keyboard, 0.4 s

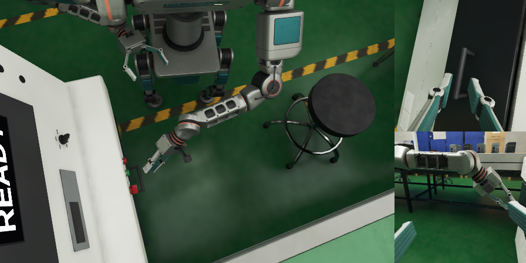R -79 1222 631, 59 9 -81, -78 -20 -59, 144. L -73 1335 255, -55 68 -49, -69 -70 -19, 30. Camera 1906, 8 95 30, 100 -9 0

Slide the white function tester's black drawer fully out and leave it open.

L> a23 f29 s22
